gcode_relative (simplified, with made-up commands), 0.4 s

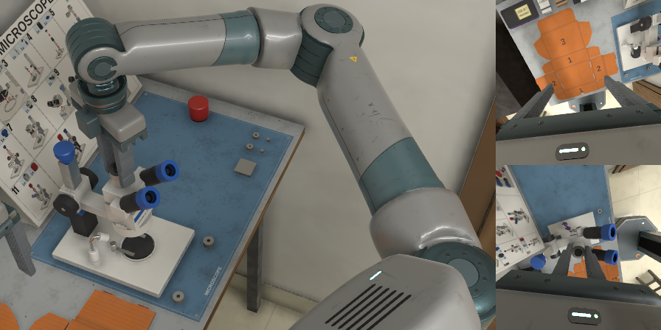R 623 -271 1038, 1 0 -100, -97 25 -1, 30. L 589 32 1092, 0 0 -100, 0 -100 0, 128. Base. Camera 31 258 1969, 35 -54 -77, -84 -55 0

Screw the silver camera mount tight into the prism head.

T1 G91 G1 X1.7 Y-0.1 Z-0.3 A0.2 B0.2 C4.6 S20.5
